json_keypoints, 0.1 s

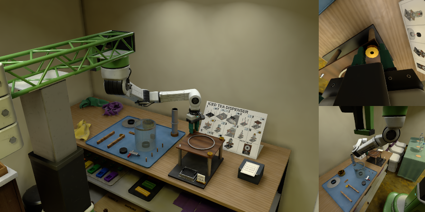R 761 -244 171, 0 0 -100, 93 -36 0, 36. Base. Camera -685 -869 1073, 77 47 -42, 51 -86 -2
{"arm": {"points": [761.4, -243.5, 290.6, 735.2, -233.7, 170.6, 787.4, -254.2, 170.6]}, "base": [0.0, 0.0, 0.000]}

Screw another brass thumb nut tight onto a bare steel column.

{"arm": {"points": [761.6, -243.5, 290.5, 752.2, -240.2, 170.5, 770.8, -247.6, 170.6]}}
